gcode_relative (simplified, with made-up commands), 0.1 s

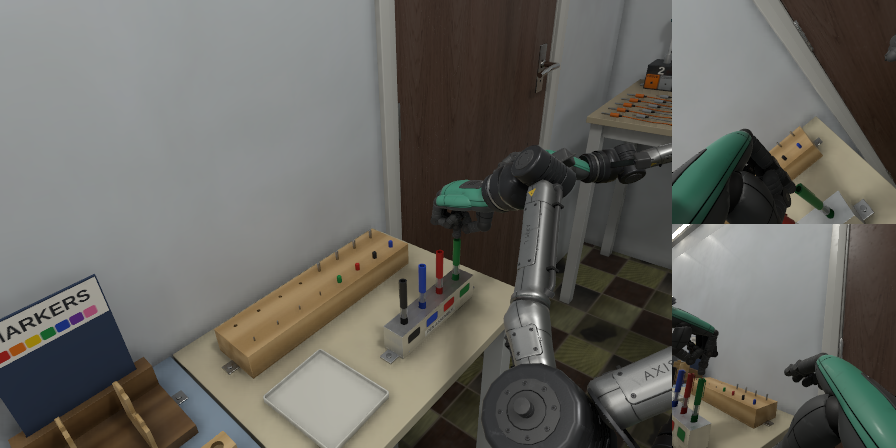R 489 -127 140, 31 79 -53, 69 19 70, 96, tips 15 -12 123, 21 106 124, 4 106 125, -13 107 122, -28 104 102. L 501 92 153, 25 -2 -97, -96 10 -25, 0, tips 21 -44 80, 18 -45 124, 6 -44 74, -10 -40 66, -22 -39 60. Base. Camera 114 709 610, 64 -57 -51, -70 -70 -10

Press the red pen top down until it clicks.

T2 G91 G1 X0.5 Y12.5 Z-0.3
T2 M100 (index) 0.2 -1.4 0.1
